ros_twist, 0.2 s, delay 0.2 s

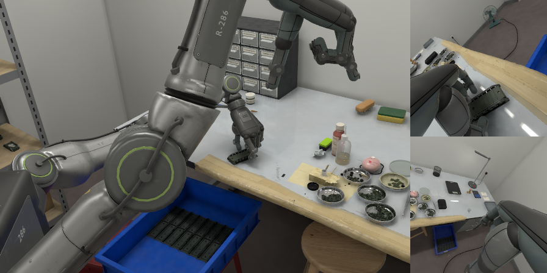R 701 15 565, 0 0 -100, 100 0 0, 80, tips 18 -12 147, 18 120 149, 7 52 88, -12 48 79, -26 46 71. L 671 648 15, 0 0 -100, -41 91 0, 35, tips 18 -19 134, 18 -92 135, 8 -52 89, -12 -48 79, -26 -47 71. Camera 500 -600 837, 3 86 -51, 99 -8 -8

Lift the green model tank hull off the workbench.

right_twist: {linear: {x: 0.046, y: 0.059, z: -0.153}, angular: {x: 0.44, y: 0.06, z: 0.04}}
right_gripper: {position: 0.057}
right_thumb: {thumb_x: 0.001, thumb_y: 0.035, thumb_z: 0.000}
right_index: {index_x: 0.000, index_y: -0.036, index_z: 0.003}
right_middle: {middle_x: 0.000, middle_y: 0.000, middle_z: 0.000}
right_ring: {ring_x: 0.000, ring_y: 0.000, ring_z: 0.000}
right_little: {little_x: 0.000, little_y: 0.000, little_z: 0.000}
left_twist: {linear: {x: -0.001, y: 0.001, z: -0.031}, angular: {x: 0.00, y: 0.00, z: 0.00}}
left_gripper: {position: 0.026}
left_thumb: {thumb_x: 0.000, thumb_y: -0.007, thumb_z: -0.004}
left_index: {index_x: -0.001, index_y: 0.017, index_z: -0.002}
left_middle: {middle_x: 0.000, middle_y: 0.000, middle_z: 0.000}
left_ring: {ring_x: 0.000, ring_y: 0.000, ring_z: 0.000}
left_little: {little_x: 0.000, little_y: 0.000, little_z: 0.000}
